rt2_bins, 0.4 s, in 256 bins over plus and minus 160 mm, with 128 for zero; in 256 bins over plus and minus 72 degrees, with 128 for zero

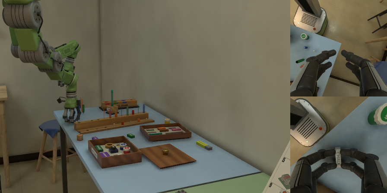R 336 250 5, 0 0 -100, 62 79 0, 8, tips 18 -13 129, 18 11 130, -18 12 130, -18 -12 130. L 342 562 171, -31 -4 -95, -32 95 6, 11, tips 18 13 147, 18 -14 147, -18 -26 147, -18 28 147. Base. Camera -14 -1641 572, 38 90 -21, 92 -39 1

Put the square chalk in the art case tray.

0 140 86 157 125 129 136 255 128 128 128 128 128 128 128 128 128 128 128 128 128 128 128 128 128 128 232 128 128 128 128 128 128 128 128 128 128 128 128 128 128 128
